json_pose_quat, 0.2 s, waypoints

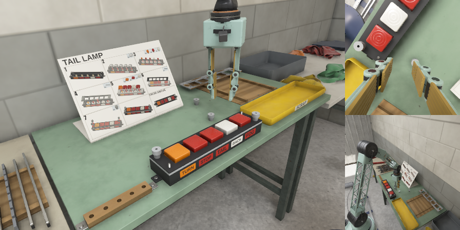R 596 -170 121, -1 1 -100, 98 -20 -2, 48. Base. Camera 606 619 444, 19 -86 -46, -98 -19 -5
{"arm": {"position": [0.596, -0.170, 0.121], "rotation": [0.007, -0.775, -0.632, 0.003], "gripper": 0.048}, "base": [0.000, 0.000, 0.000]}

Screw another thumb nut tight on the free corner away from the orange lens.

{"arm": {"position": [0.629, -0.185, 0.087], "rotation": [-0.001, -0.738, -0.675, 0.000]}}
